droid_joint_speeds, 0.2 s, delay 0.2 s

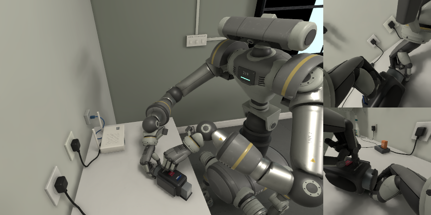R joints 64 24 -60 83 70 -45 28, 640 48 861, -25 56 -79, 91 42 1, 13, tips 14 21 104, 13 58 105, 5 36 63, -9 34 55, -18 33 50. L joints 57 37 -59 120 4 -80 65, 616 93 923, 35 -1 -94, -94 0 -35, 0, tips 17 -37 68, 14 -42 105, 5 -37 63, -9 -34 56, -19 -33 50. Torso joints 214. Camera 802 503 1453, -34 -79 -51, -91 42 -4

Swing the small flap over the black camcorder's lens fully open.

[0.00, 0.00, 0.00, 0.00, 0.00, 0.00, 0.00, 0.86, 0.005, 0.006, -0.002, 0.004, -0.027, -0.004, 0.000, 0.000, 0.000, 0.000, 0.000, 0.000, 0.000, 0.000, 0.000, 0.00, 0.00, 0.00, 0.00, 0.00, 0.00, 0.00, 1.00, 0.000, 0.000, 0.000, 0.000, 0.009, -0.005, 0.000, 0.000, 0.000, 0.000, 0.000, 0.000, 0.000, 0.000, 0.000, 0.000]
